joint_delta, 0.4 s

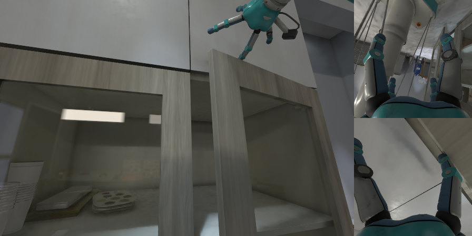R joints 90 31 -18 97 32 -74 -55, 552 -71 1702, 90 44 7, -44 90 0, 126, tips 0 -99 105, 69 0 124, 0 100 105, -99 0 106. L joints -19 32 -48 46 -31 40 -10, 20 285 688, 24 -68 -69, 18 73 -66, 126, tips 0 73 123, 73 0 123, 0 -73 123, -73 0 123. Torso joints 670. Base. Head 15 -14. Camera 151 21 1359, 94 25 24, 26 -97 0

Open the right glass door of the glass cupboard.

R480544522593534408526500t500505504i528500482m500494505r505500504 L501502499503500498503500 E500501
